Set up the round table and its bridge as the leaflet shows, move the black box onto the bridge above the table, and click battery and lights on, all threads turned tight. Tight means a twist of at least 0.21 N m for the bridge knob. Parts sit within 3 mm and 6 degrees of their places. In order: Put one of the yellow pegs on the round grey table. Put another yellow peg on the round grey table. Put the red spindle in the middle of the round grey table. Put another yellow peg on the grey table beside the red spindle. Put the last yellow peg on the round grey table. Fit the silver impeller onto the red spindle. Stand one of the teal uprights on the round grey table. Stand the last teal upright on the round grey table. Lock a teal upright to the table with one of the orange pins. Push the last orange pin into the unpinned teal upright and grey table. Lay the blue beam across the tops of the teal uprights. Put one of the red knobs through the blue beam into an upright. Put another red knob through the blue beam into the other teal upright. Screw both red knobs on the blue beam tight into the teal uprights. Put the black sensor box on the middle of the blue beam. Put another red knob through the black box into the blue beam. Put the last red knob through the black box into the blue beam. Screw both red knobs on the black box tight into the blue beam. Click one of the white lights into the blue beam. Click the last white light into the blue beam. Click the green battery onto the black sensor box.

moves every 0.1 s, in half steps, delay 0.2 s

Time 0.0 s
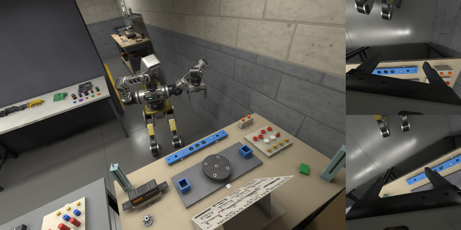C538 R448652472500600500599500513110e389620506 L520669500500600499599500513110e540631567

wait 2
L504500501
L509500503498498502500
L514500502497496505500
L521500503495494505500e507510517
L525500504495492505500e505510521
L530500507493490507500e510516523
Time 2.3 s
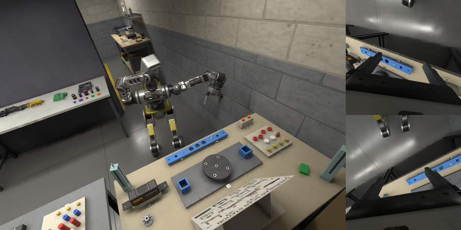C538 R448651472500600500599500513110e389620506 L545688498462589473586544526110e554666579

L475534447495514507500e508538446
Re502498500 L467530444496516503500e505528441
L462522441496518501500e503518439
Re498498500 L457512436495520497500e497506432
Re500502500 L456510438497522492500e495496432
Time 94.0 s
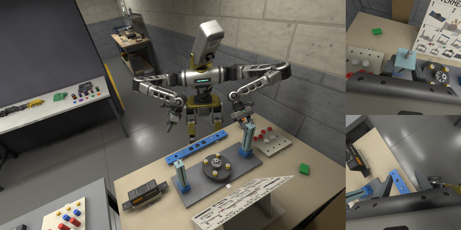C538 R463671434450587497495500600060e430608471 L582674408529571435409500459040e633613456

L500508502
L500510502
L498510500
L498504500
hold
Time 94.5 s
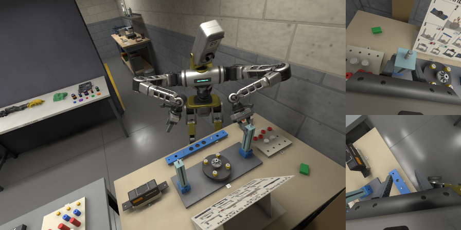C538 R463671434450587497495500600060e430608471 L582677408529571435409500459040e633614455

hold
L500498500500500500500
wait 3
L500500500500500500520
hold
hold
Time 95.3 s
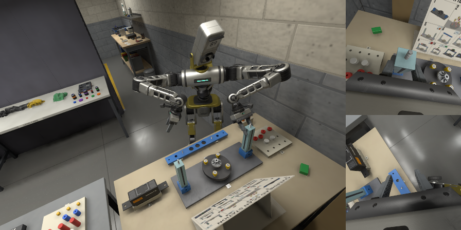C538 R463671434450587497495500600060e430608471 L582677408529570435409500459040e633614455

hold
L500494500
L500476500
L500458500
L500448500
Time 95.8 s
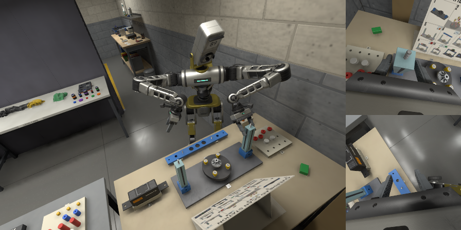C538 R463671434450587497495500600060e430608471 L582677408529570435409500459060e633614455

L500446502
L500446500
L500444500
L502442500
L495452507504500501500
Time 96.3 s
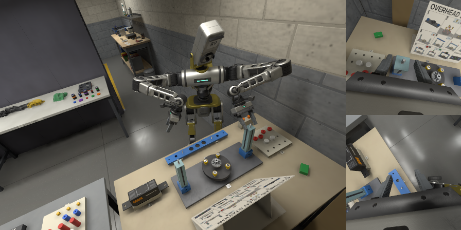C538 R463671434450587497495500600060e430608471 L582664408529571435409500459060e635609458

L478476526513500506500e490476504
L459508547524500510500
L444546566530500513500
L439576576537500516500
L436584579539500516500
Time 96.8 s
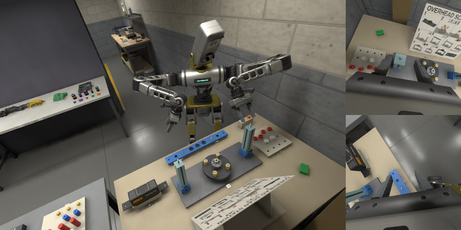C538 R463671434450587497495500600060e430608471 L577655414526577442409500459060e633603460

L436582579537500516500
L434582581537500518500e464530465
L436582581539500518500
L437578579539500516500
L442570570535500515500
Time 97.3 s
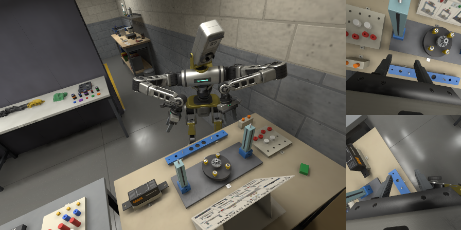C538 R463671434450587497495500600060e430607471 L560676435512595472409500459060e624610450

L454554556526500512500
L471534537518500509500
L487516518
hold
hold
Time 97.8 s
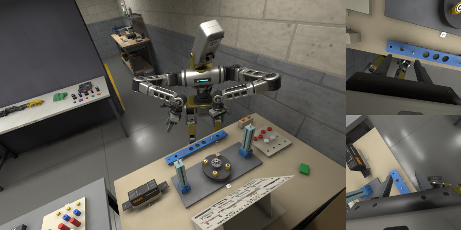C538 R463671434450587497495500600060e430607471 L546693451501600499409500459060e616621443

hold
B501500503
B503500513
B506500530
R502500498 B510500546
R504500497 B513501558
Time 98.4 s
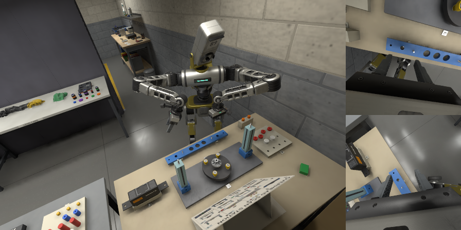C538 R464671432450587497494500600060e431607469 L547693452500600500409500458060e617621444

L502500500 B515501565
R502500500 B515501566
B514501562
L500500500 B511501552
B508500538
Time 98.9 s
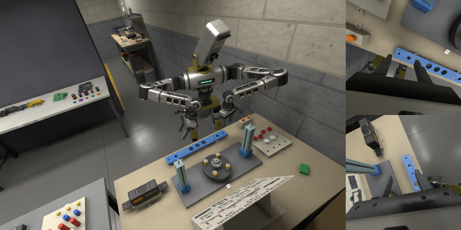C538 R487671413452587486473500596060e446607442 L564693449500600500420500439060e633621456

B504500521
R496500501 L498500500
R496500501 L498500500
hold
hold
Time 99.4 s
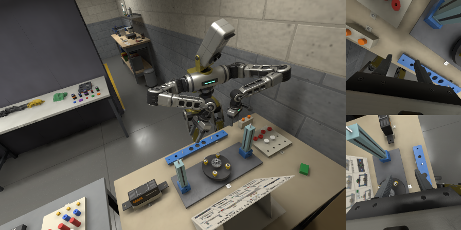C538 R501671404454587480461500592060e458607428 L573693450500600500428500430060e641621465

hold
R527508520507498493495 L524508484
R557518542514496484487 L551518466
R584526560520496475500 L577528451
R600530571524496470493e538516482 L590532441
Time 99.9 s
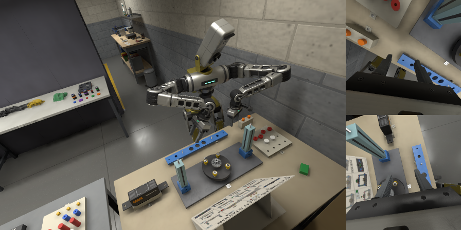C538 R503672406456588482461499592055e458608428 L574694448500600500428500430060e642622466

R607532578525494468500e544520481 L597534436
R610530580525492466497e544526481 L599534436
R610530580525492466500e544534481 L597534436
R610530580525494464500e546538483 L592532439
R612530580525494464500e546540485 L575526450
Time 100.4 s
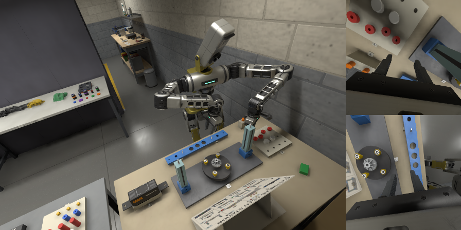C538 R532680427484599502454491588037e471615422 L601703431500600500428500430060e653628478

R612528580523494464500 L553518465
R609528578520492462500 L527508481
R609526578520492462500
R609524578520494462500
R611524578520494460500e553560502
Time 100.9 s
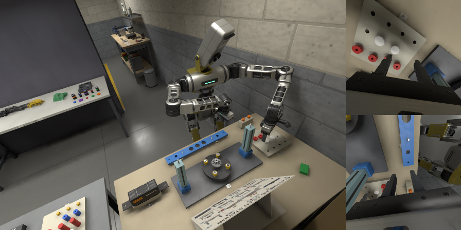C538 R558687446512597520446489583037e482625419 L616708422500600500428500430060e654630479

R611524578518494461500e558558507
R609526576516496461500e559564513
R607528574516496461500e556574520
R598530568514496463500e553574526
R561542543508498476500e534560523
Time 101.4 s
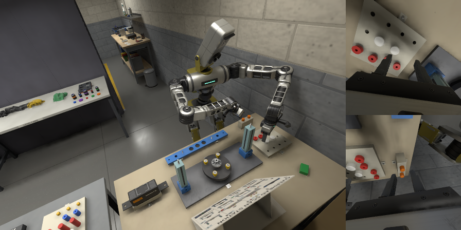C538 R588694467541583538438495579037e498641420 L616708422500600500428500430060e654631479

R523550517504500489500e510542515
R504536499
hold
hold
hold
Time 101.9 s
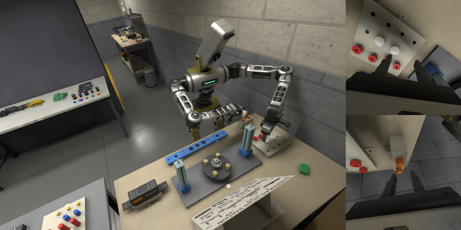C538 R601704477554571545436499577037e505654425 L616708422500600500428500430060e654630479

R500520500
R500538500
R500542500498500500500
R500536498
R500522498
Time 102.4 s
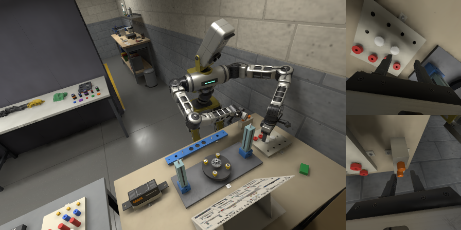C538 R601708477555571545436500577037e505657426 L616708422500600500428500430060e654630479

R500508500500500500472
hold
hold
hold
R500496500
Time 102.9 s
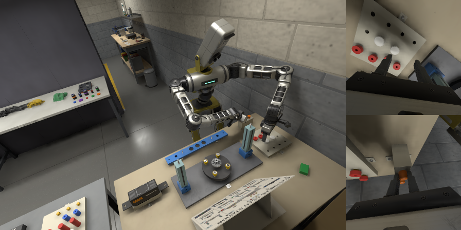C538 R601713477555571544436500577020e505660427 L616708422500600500428500430060e654630479

R500478500
R500456500
R500444500
R500442500
R500442500e500464490
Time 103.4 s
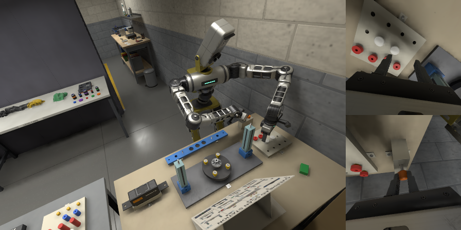C538 R601707477555571544436501577020e505657426 L616708422500600500428500430060e654630479

R495442497e496462488
R471452480496498499500
R439470463490498500500
R413492449486496498500
R400514441484494499500
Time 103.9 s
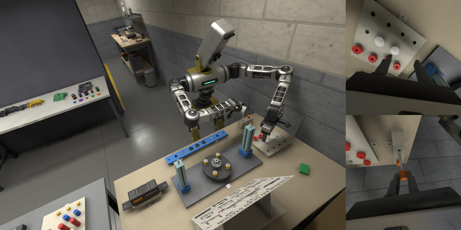C538 R597693474554572543436503577020e502648423 L616708422500600500428500430060e654630479

R395524438484492499500e386490496
R393526436482492499500e386486506
R393526436478492499500e385482514
R392526434474490500500
R392528434468486501500
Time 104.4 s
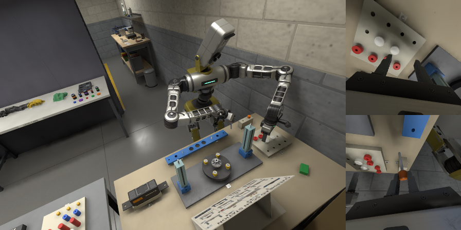C538 R570696457554577533432516572020e474644420 L616708422500600500428500430060e654630479

R392526432462484502500 L500500500
R392526432456482505500
R392526430453478507500
R392528430451476510500e420478555
R390526430450476514500
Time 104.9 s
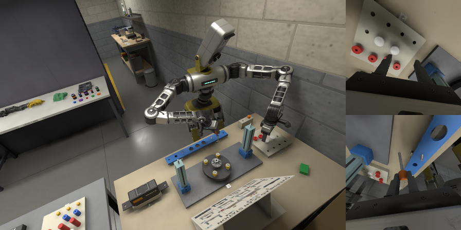C538 R541703439549586512423537552020e445640430 L616708422500600500428500430060e654630479

R392524430448474516500
R394524430447472521500
R396522431445470525500
R403520436446470529500
R409516439448470532500
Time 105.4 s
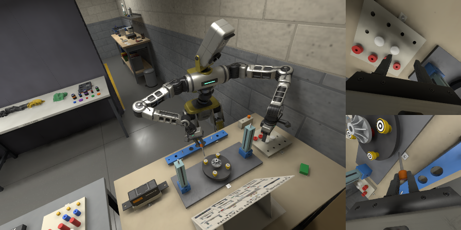C538 R512710420537591480409540511020e426636446 L616708422500600500428500430060e654631479

R414516443449472536500
R416514444452474540500
R417512446454474544500
R417510446457474545500
R417512448459478549500
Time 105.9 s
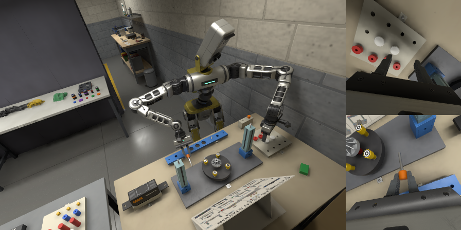C538 R485714403516581443404499471020e417637460 L616708422500600500428500430060e654631479

R419514448461480551500e502504498
R427516449465484548500
R461526456479490532500
R493538467492496513500
R505526481
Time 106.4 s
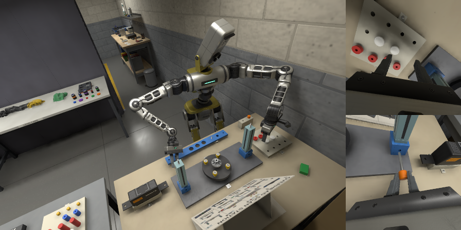C538 R467718390498563422419453464020e417638461 L616708422500600500428500430060e654630479

hold
hold
hold
hold
R499500496498500500500
R501500492496498499500
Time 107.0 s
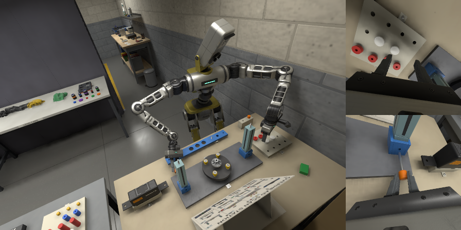C538 R467722387497561421421450464020e420641456 L616708422500600500428500430060e654630479

R502500489
R505500491
R505498491
R504498489
R504500489
